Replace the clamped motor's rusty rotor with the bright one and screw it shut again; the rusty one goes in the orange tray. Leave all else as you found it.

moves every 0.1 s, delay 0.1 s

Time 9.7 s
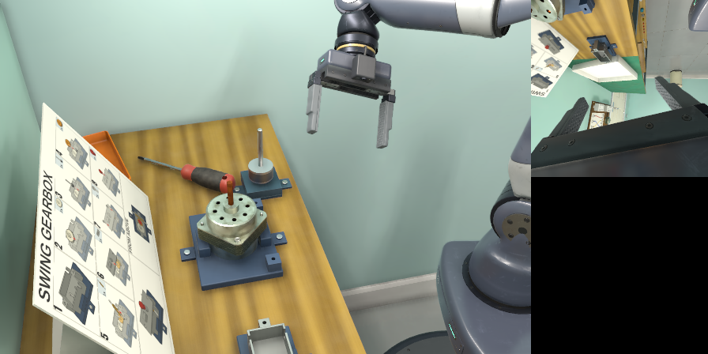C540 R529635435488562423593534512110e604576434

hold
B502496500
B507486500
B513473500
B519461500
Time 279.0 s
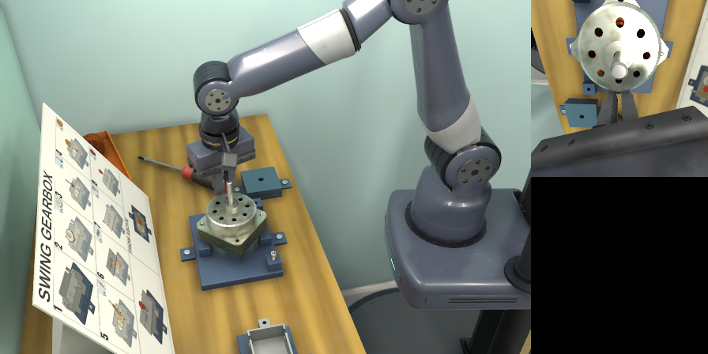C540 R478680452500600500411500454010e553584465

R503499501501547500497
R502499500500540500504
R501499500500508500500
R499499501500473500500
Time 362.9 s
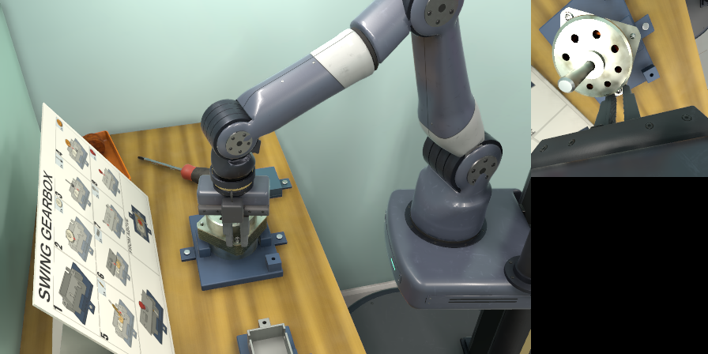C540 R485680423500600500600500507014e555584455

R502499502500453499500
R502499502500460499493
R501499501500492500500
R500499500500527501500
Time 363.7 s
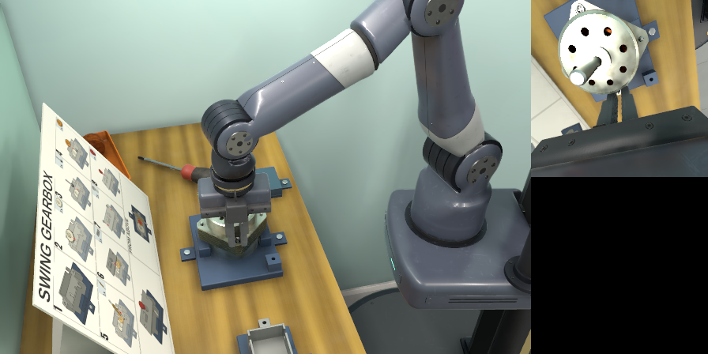C540 R485680423500600500600500504009e555584455

R501500501500507500500
R502500501500473500500
R502499500499457500500
R502499501499453500500
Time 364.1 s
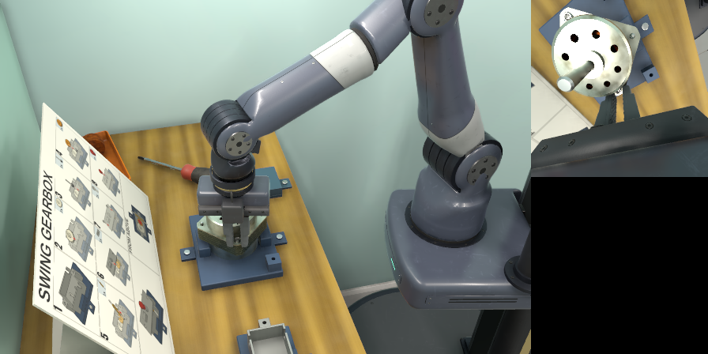C540 R485680423500600500600500507013e554585455

R503499502500453500500
R503499502500460500493
R501499501500492500500
R499499500500527500500
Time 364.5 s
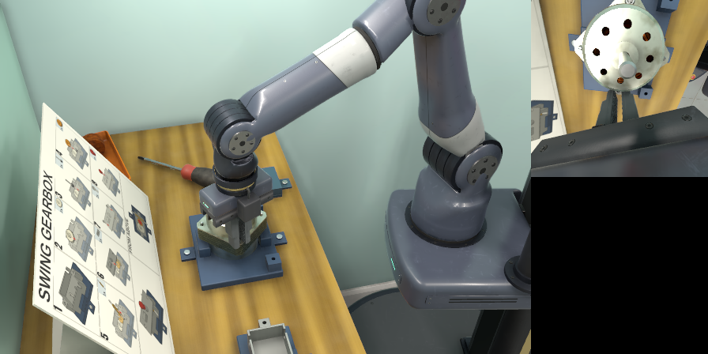C540 R486680423500600500579500561010e555584455

R499500500500543500500
R498500500500547500500
R498500501500546500500
R499500501500543501500
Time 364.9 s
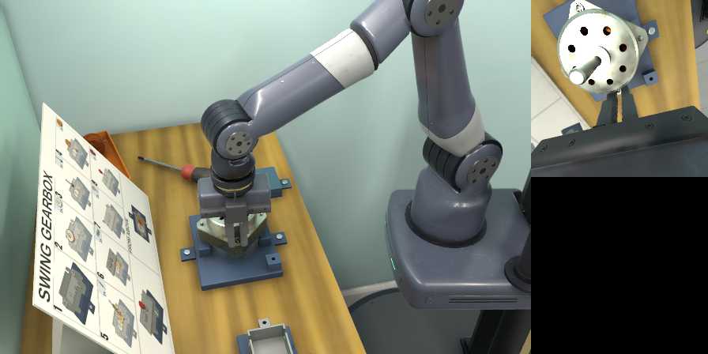C540 R485680423500600500600500504010e554584455

R500500501500528501500
R501500501500510500504
R501500501
hold
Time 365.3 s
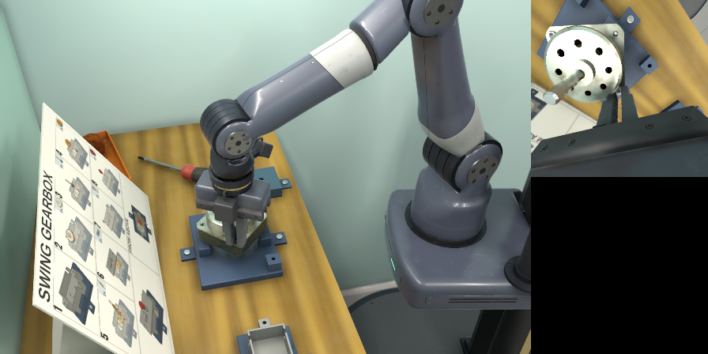C540 R485680423500600500596500471009e554585455

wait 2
R502500501500480500510
R503500501500461500504
R502499501500454500500
R502499501500453499500
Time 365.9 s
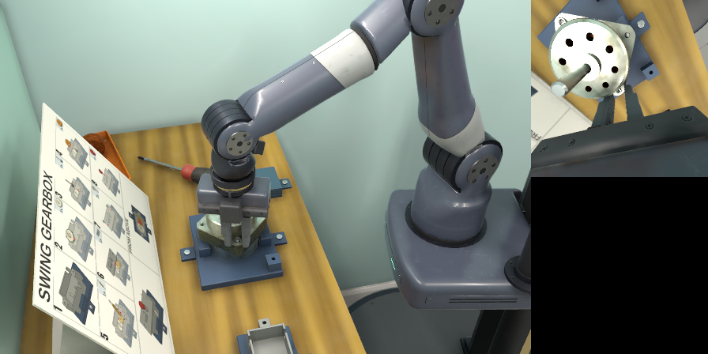C540 R485680423500600500600500499018e555584455

R503499501500454499500
R502499501500460500493
R501499501500493500500
R499499500500527500500
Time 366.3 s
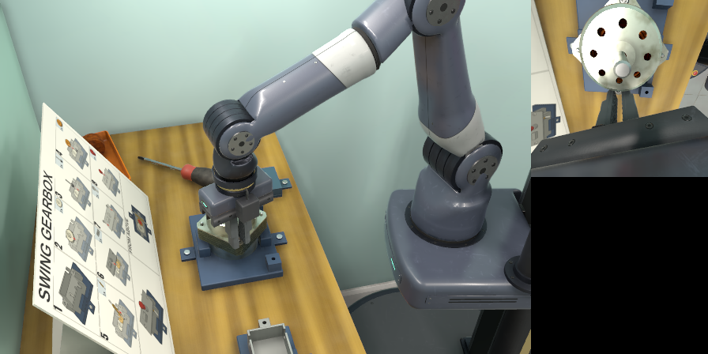C540 R486680423500600501580500561010e555584455

R498499500500543500500
R498500501500547501500
R498500501500548501500
R499500501500541501510
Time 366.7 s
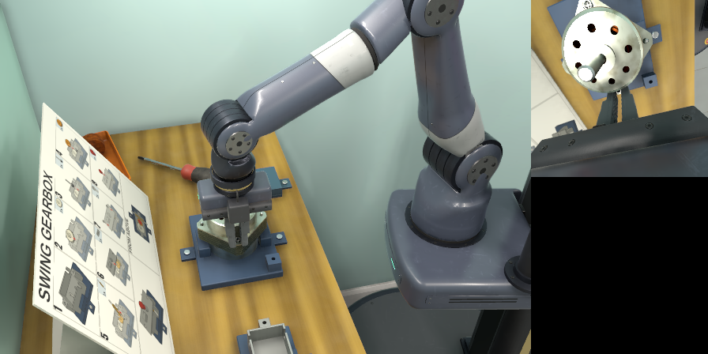C540 R485680423500600500599500513010e555584455

R501500501500508500504
R502500501500473500500
R502499501500457500500
R503499501499453500500
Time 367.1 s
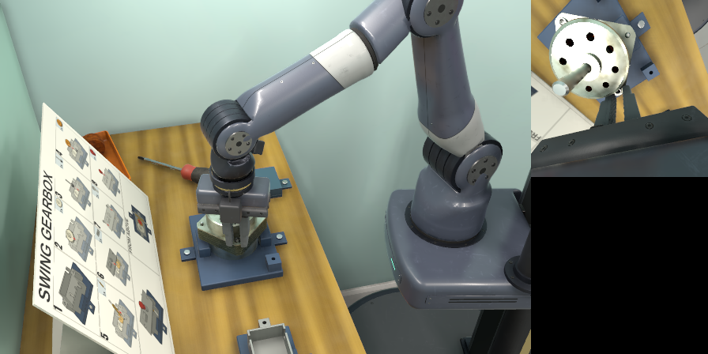C540 R485680423500600500600500499013e554585455

R503499501499454499500
R502499501500460500493
R500499501500492500500
R499499500500527500500
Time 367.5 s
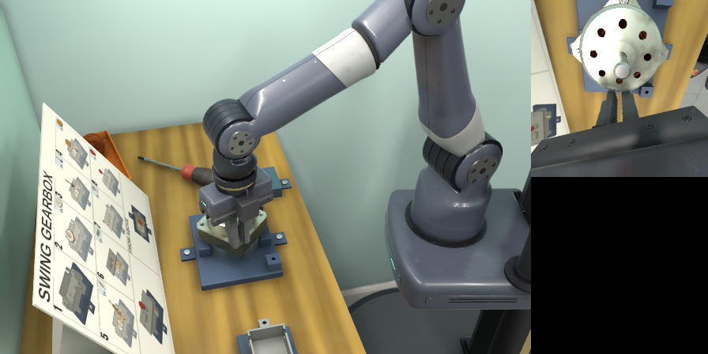C540 R486680423500600500579500561010e555584455

R499500500500543500500
R498500500500547501497
R498500501500547501500
R499500501500544500500
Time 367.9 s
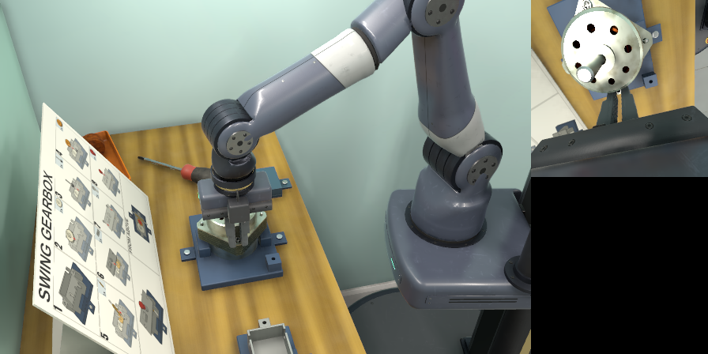C540 R485680423500600500599500513010e555584455

R500500501500528500500
hold
hold
hold
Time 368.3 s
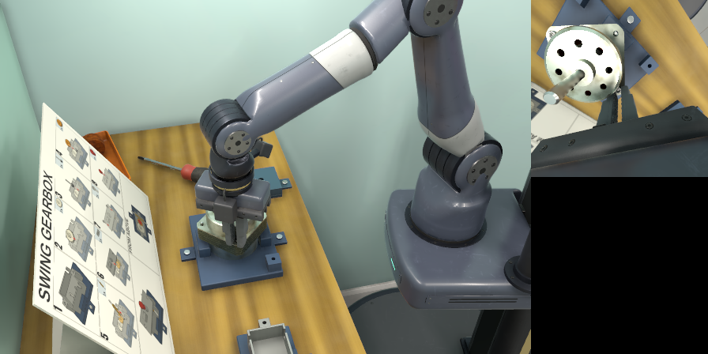C540 R485680423500600500596500471009e554585455

R502500501500481500504
R503500501500461500500
R503500501500453499500
R502499501500453499500
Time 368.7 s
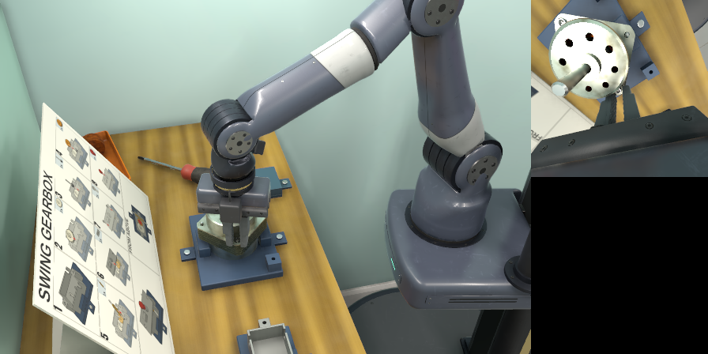C540 R485680423500600500600500498013e555584455

R502499501500454500500
R502499502499459500493
R501499501500492500500
R499499500500527500500
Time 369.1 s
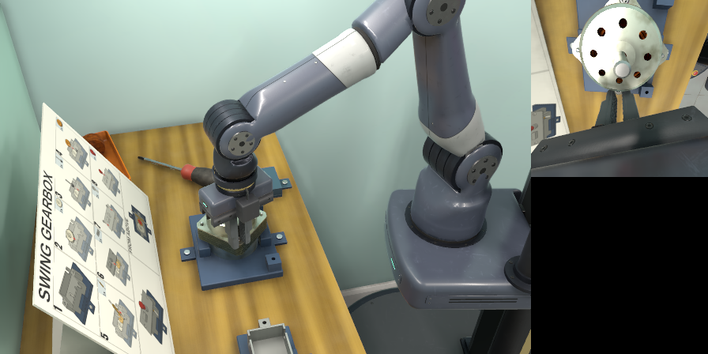C540 R486680423500600500579500561010e555584455

R499499500500544501500
R498499500500547501500
R499499501500548500500
R499499501500541500510
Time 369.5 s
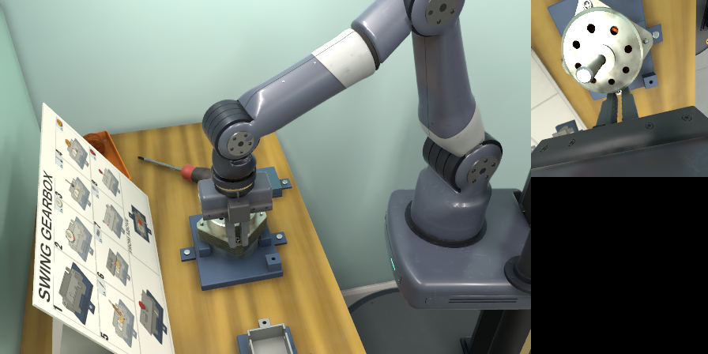C540 R485680423500600500599500513010e555584455

R500500501500509500504
R502500501500473500500
R503499501500457500500
R503499501500454500500
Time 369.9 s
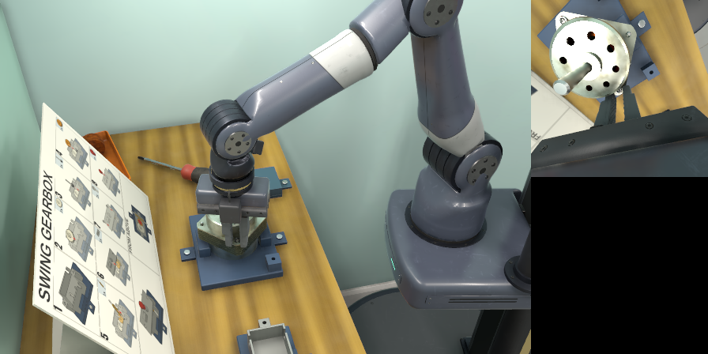C540 R485680423500600500600500500014e554585455

R503500502500453500500
R502500502500460500493
R500499501500493500500
R499499500500526500500
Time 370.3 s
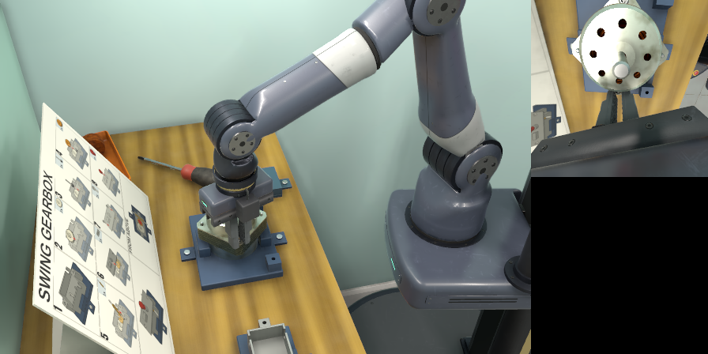C540 R486680423500600500580500560010e555584455

R499499500500544500500
R499499500500547501497
R499499501500547501500
R499499501500544500500
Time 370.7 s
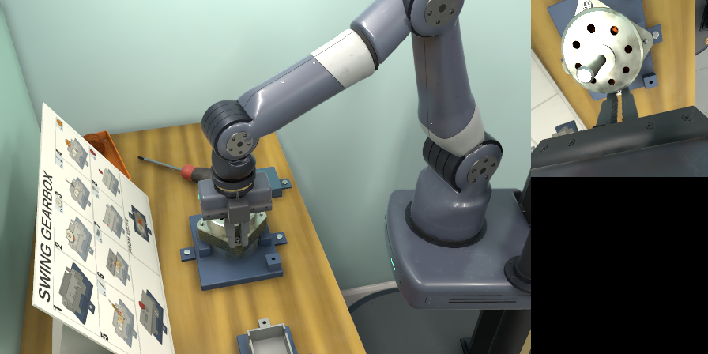C540 R485680423500600500599500513010e555584455

R500499501500527500500
hold
R501499501500502500497
R501499501500500500497
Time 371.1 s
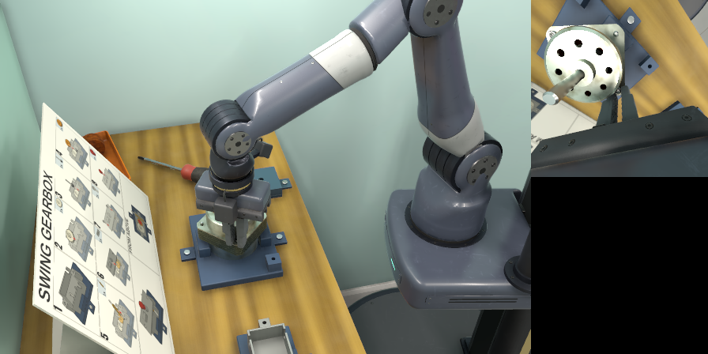C540 R485680423500600500596500472010e554585455

R501499501500500500497
R501499501500500500497
R501499501500500500497
R501499501500500500497
R501499501500500500497
R501499501500500500497
R501499501500490500504
R502499500500471500500
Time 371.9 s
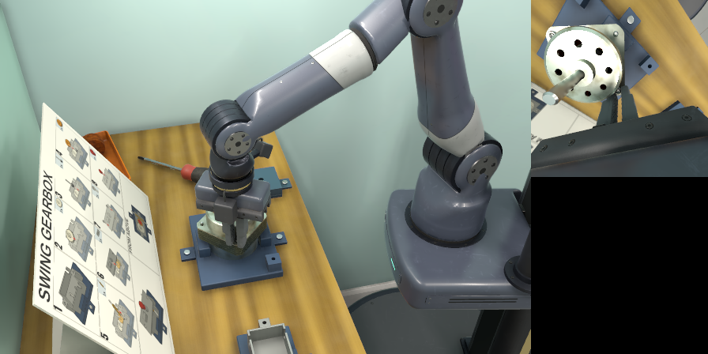C540 R485680423500600500596500473009e554585455

R503499500499458500500
R503499501499454499500
R502499502500454499500
R502500502500454500500
